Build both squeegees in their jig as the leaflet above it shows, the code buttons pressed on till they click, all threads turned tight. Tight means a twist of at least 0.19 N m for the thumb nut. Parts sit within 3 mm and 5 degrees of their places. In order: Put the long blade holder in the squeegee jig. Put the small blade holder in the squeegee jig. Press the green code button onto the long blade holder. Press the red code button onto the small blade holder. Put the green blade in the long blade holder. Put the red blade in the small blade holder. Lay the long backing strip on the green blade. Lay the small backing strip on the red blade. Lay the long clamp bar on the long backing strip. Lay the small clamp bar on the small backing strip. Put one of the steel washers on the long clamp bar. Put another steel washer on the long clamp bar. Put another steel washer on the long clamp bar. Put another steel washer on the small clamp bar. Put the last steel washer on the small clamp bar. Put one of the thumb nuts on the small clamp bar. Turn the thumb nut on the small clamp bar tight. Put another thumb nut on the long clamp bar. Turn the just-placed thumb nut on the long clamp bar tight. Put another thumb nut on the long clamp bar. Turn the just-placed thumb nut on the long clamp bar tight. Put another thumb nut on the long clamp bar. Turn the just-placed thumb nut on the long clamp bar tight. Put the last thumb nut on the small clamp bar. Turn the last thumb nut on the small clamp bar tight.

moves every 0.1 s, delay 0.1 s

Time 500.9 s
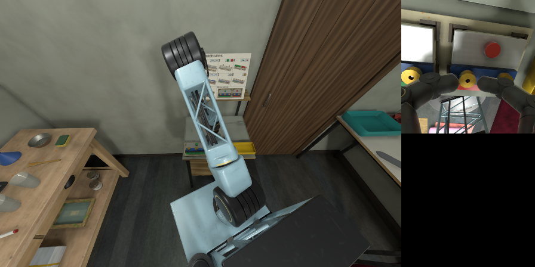C551 R531723394511599501598489518024t500475658i530624657m500523660r470624657e492547365

R501499500501465500500
R501500500500465500500i500501499
R500500500500464501500
R500500500500461501500
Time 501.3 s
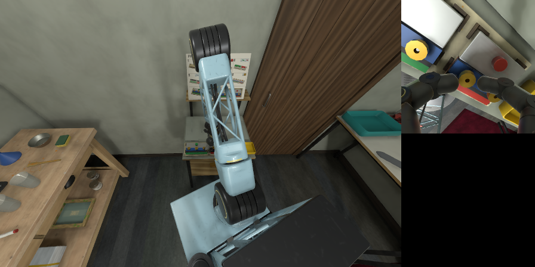C551 R531723394510599507580488559024t500475658i530624657m500523660r470625657e512541368

R501499500500457501500
R500500500500453501500
R500500500500452501500
R501500501500452501500
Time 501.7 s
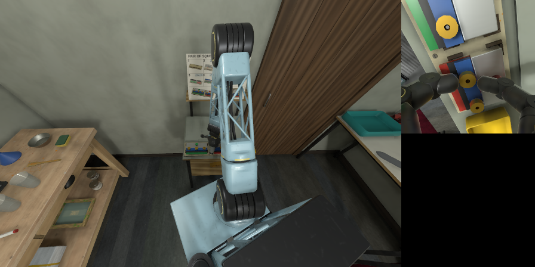C551 R531723394503599511523488597024t500475658i530625657m500523660r470625657e528540370

R501500500500452501500
R501500500500452500500
R501500500499453500500
R500500500499453500500
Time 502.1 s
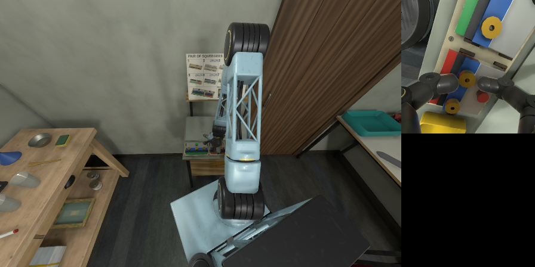C551 R531723395496599511455488588024t500475658i530625657m500523660r470625657e539540371

R500500500500453501500
R501500500500463501500t500504500m500496500
R501500500500481501500t500505500m500495500
Rm500495500
